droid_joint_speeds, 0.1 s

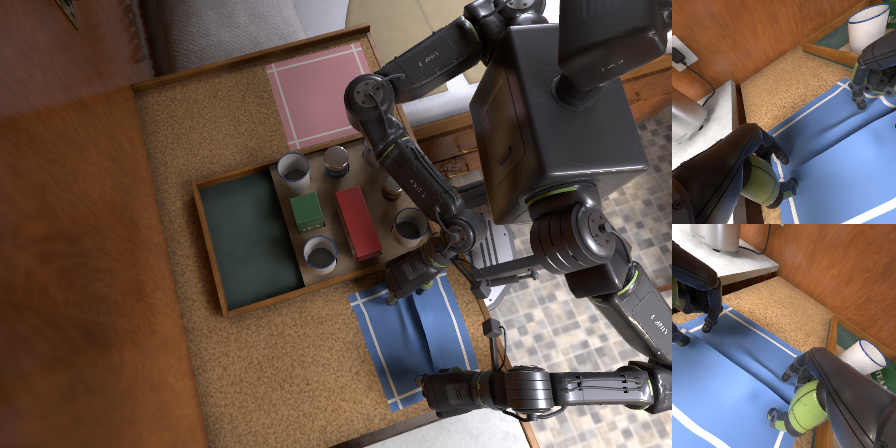R joints 80 -21 -98 100 43 -89 109, 267 249 14, -6 15 -99, 95 31 -1, 27, tips 15 17 124, 15 75 124, 7 43 67, -9 40 59, -21 40 54. L joints 117 139 -117 140 70 -63 17, 236 410 14, 1 -16 -99, -99 -16 2, 12, tips 16 -26 124, 16 -60 123, 6 -45 62, -10 -43 56, -22 -42 51. Torso joints 375. Base. Camera 428 395 969, -3 -32 -95, -100 9 0

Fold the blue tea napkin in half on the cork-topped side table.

[0.00, 0.00, 0.00, 0.03, -0.01, -0.02, 0.02, 0.86, 0.005, 0.017, -0.002, 0.001, -0.016, 0.003, 0.000, 0.000, -0.010, 0.000, 0.000, 0.000, -0.003, 0.009, -0.012, -0.01, 0.03, 0.02, 0.03, 0.00, 0.00, -0.01, 0.98, 0.000, -0.011, 0.001, 0.000, 0.010, 0.003, 0.000, 0.000, 0.000, 0.000, 0.000, 0.000, 0.000, 0.000, 0.000, 0.001, 0.000, 0.000, 0.00]
